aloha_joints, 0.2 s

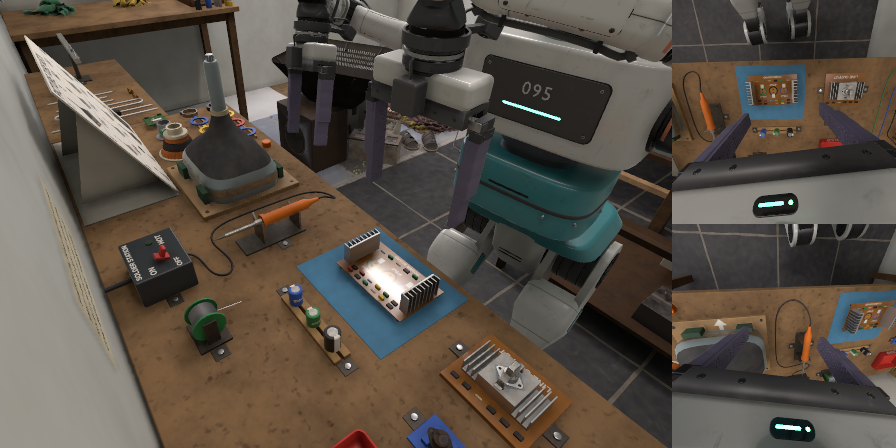R joints 52 95 -26 129 -72 90 -125, 346 -347 141, 26 16 -95, 25 94 23, 128. L joints 120 8 -93 75 -61 98 -111, 440 -7 210, 0 0 -100, 0 100 0, 128. Torso joints 195. Base. Camera 822 253 517, -53 -57 -63, -73 68 0
[2.101, 0.134, -1.627, 1.315, -1.064, 1.716, -1.938, 1.00, 0.911, 1.663, -0.447, 2.246, -1.259, 1.578, -2.190, 1.00, 0.195, 0.000, 0.000, 0.000]

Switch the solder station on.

[2.101, 0.133, -1.628, 1.315, -1.064, 1.716, -1.938, 1.00, 0.975, 1.601, -0.485, 2.261, -1.296, 1.577, -2.146, 1.00, 0.195, 0.000, 0.000, 0.000]
